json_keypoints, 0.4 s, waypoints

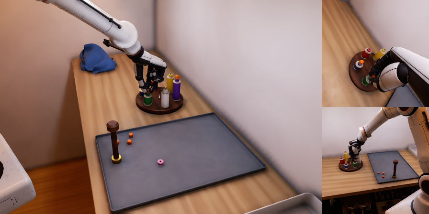R 726 57 99, -1 0 -100, 100 9 -1, 2, tips 21 53 177, 35 77 179, 9 77 178, -14 61 80, -32 60 72. Base. Camera 112 -676 603, 58 62 -53, 73 -68 1
{"arm": {"points": [727.7, 57.1, 219.4, 715.4, 55.6, 99.6, 737.5, 57.6, 99.3], "thumb": [21.2, 53.4, 176.6], "index": [34.8, 76.8, 178.8], "middle": [8.9, 77.1, 177.6], "ring": [-14.4, 61.4, 79.7], "little": [-31.5, 59.5, 71.9]}, "base": [0.0, 0.0, 0.000]}

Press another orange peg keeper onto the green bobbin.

{"arm": {"points": [728.1, 56.9, 221.2, 713.0, 55.2, 101.4, 740.4, 57.6, 101.1], "thumb": [21.2, 50.2, 176.0], "index": [34.3, 79.2, 179.0], "middle": [8.6, 79.4, 177.9], "ring": [-14.6, 61.7, 79.5], "little": [-30.9, 59.5, 71.8]}, "base": [-0.3, -0.2, 0.000]}
